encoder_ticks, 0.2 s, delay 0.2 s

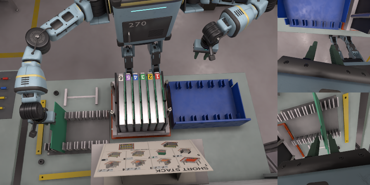R joints 111 57 -119 56 107 -79 2, 511 -562 1026, 0 1 -100, -10 -99 -1, 26. L joints 129 61 -112 136 103 -83 55, 300 252 1100, 0 0 -100, -27 -96 -1, 39. Torso joints 513. Base. Camera 845 -177 2119, -36 7 -93, 16 99 1
3311,2691,692,2686,3265,1150,2069,26,3511,2748,770,3597,3218,1098,2678,39,513,0,0,2048

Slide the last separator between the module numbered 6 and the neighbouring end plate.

3312,2693,693,2688,3264,1150,2070,0,3511,2748,770,3597,3217,1099,2678,39,513,0,0,2048
